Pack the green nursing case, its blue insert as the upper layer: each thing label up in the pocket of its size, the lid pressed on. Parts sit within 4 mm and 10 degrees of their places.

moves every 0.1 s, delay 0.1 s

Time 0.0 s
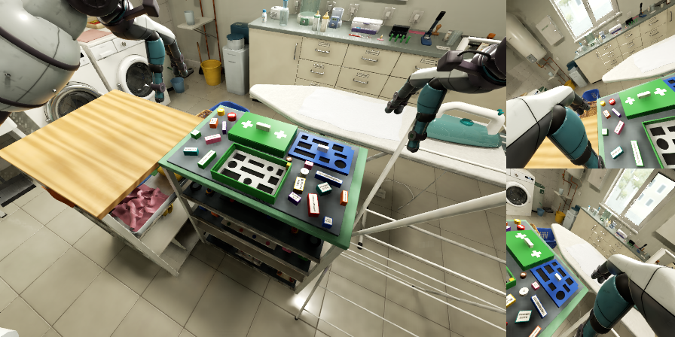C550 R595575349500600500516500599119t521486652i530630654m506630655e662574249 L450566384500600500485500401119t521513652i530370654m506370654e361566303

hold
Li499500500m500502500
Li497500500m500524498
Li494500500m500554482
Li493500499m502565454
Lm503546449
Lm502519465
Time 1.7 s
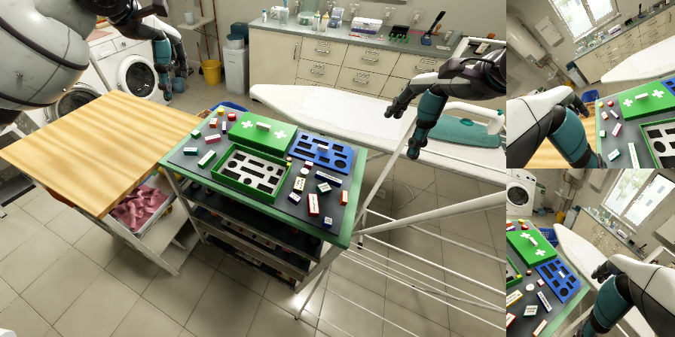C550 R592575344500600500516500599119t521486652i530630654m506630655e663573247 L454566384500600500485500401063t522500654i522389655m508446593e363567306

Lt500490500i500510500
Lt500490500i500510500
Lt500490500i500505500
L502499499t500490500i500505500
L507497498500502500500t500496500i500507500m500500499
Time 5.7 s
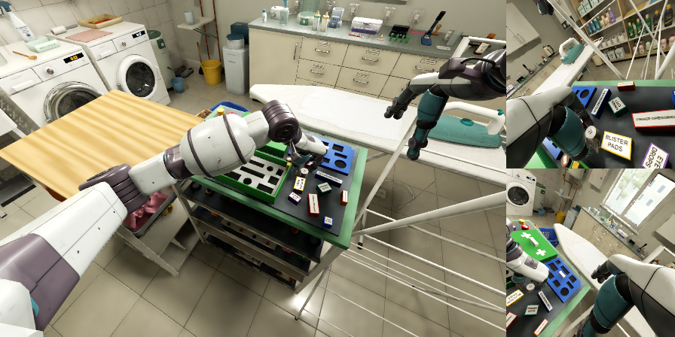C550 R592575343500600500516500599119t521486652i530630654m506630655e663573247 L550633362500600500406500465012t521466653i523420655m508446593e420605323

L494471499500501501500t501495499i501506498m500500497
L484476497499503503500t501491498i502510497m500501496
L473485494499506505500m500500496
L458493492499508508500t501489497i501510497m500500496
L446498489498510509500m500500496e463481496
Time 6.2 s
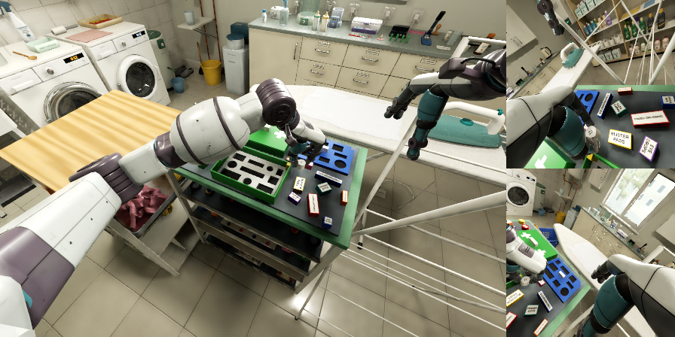C550 R592575343499600500516500599119t521486652i530630654m506630655e663573247 L543621361496600500405496469011t521465653i524422655m508446589e415599326

L438501488497512510500m500500496
L436503487496512511500t501490498m500500496
L444508488496511510500
L456513491497509509500m500500496
L470515494497506507500
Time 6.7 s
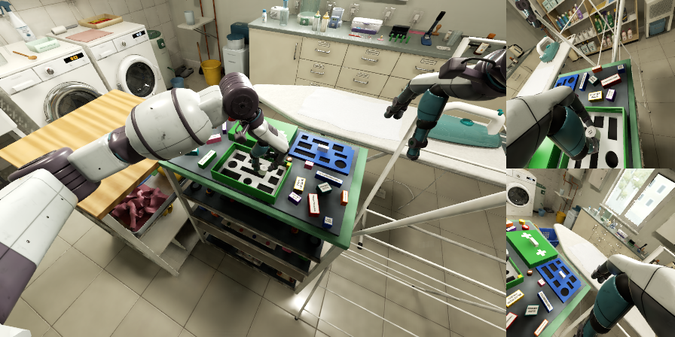C550 R592575343499600500516500599119t521486652i530630654m506630655e663573247 L512622355479598500403479490010t521465653i523422654m509446583e394590321

L482512497498503504500
L491507499m500499498
L497503500499500501500
hold
L501500500
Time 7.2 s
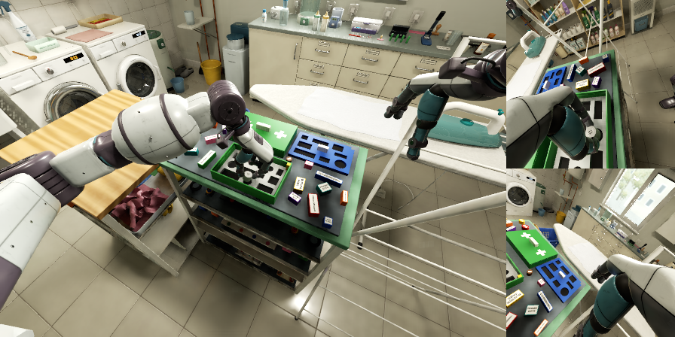C550 R592575343499600500516500599119t521486652i530630654m506630655e663573247 L502627353472596499404472496011t521465653i523422654m509445579e389590317

hold
hold
L501505500t501491498i501508498m500499500
L501510500500501500500t501493499i501507499
L501510500i501506499
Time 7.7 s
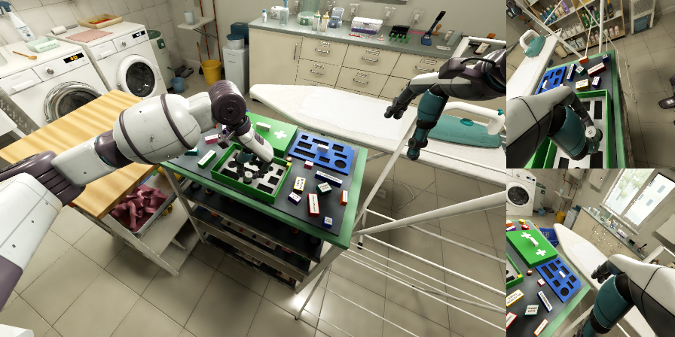C550 R592575343500600500516500599119t521486652i530630654m506630655e663573247 L502628353472596499404472496011t521465653i523422654m509445579e389590318

L501506500t501494499
L501503500i501506499m500500501
L501501500500500499500t501495499
L500501500500500496500i500505499m500501502
L498501500501500493500
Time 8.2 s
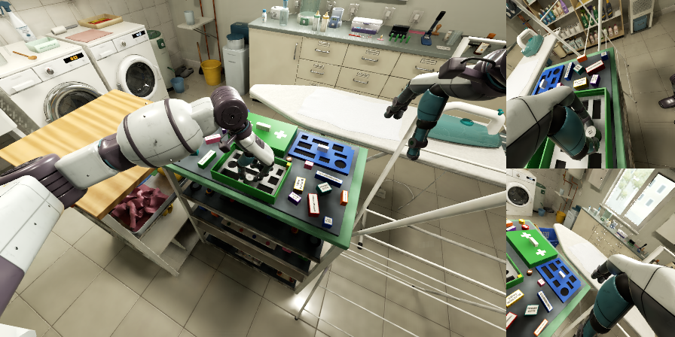C550 R592575343500600500516500599119t521486652i530630654m506630655e663573247 L503631353473596499404472497012t522465653i524421655m509444579e389591317

L496501500501500491500m500500502
L496501499500500490500
L496501500500500490500m500500501
L496501500501499491500
L496502500501500491500t500495499m500500501
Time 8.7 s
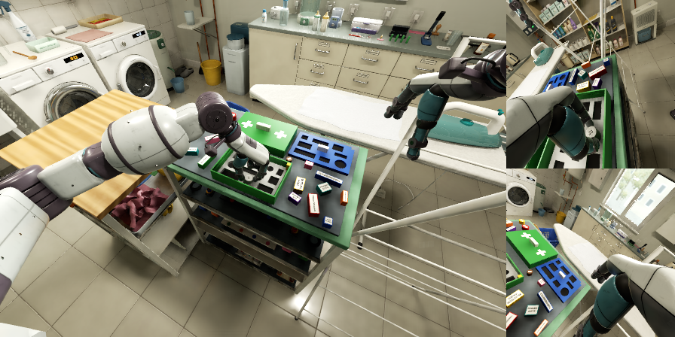C550 R592575343499600500516500599119t521486652i530630654m506630655e663573247 L502631353488599499401488497012t522466653i523422655m509445582e382594310

L496502499500500491500
L497501500
L499500500500500498500
hold
L500501500
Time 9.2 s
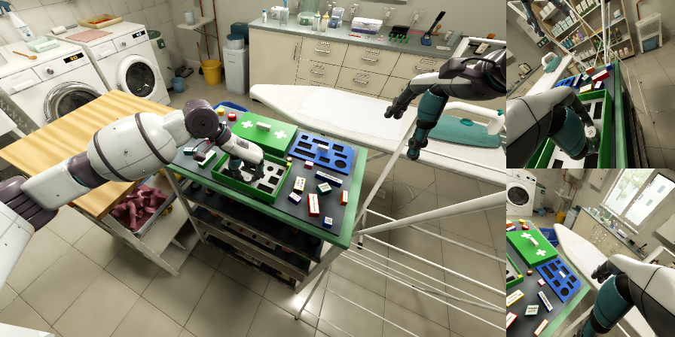C550 R592575343500600500516500599119t521486652i530630654m506630655e663573247 L501631353500600500400500496012t521466653i523422655m509445582e377595304

Lt500496499i500503499
Lt500499500i500501500
L500501500t500501500i500499500
L500501500
Lt500501500
Lt500501500i500499500
